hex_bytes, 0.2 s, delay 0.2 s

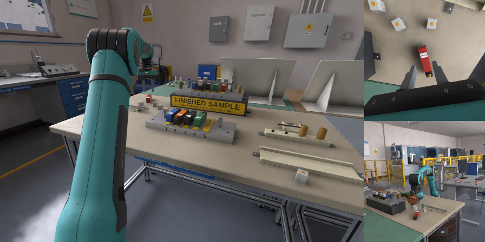R -209 231 1038, 1 100 0, -100 1 -7, 40. Base. Camera 1107, 0 39 92, 100 -1 0

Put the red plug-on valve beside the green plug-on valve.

800800800800800800A22800800800
